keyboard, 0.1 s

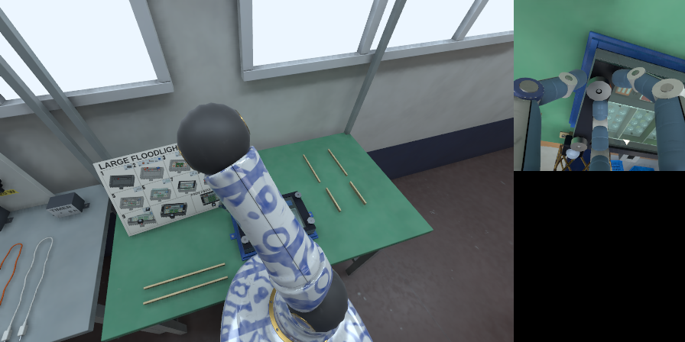R -75 719 410, 0 100 1, 100 0 5, 31, tips 0 -24 146, 20 12 146, -20 13 146. Base. Camera 1604, 0 77 64, 100 0 0

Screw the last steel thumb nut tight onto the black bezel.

> f1 q13 l1
